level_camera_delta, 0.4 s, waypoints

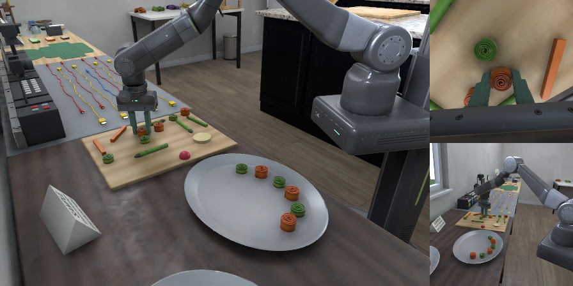R -236 431 867, 0 100 0, -100 0 2, 31. Camera 461, -1 49 87, 100 2 0

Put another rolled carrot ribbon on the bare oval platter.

R516454486500500500498
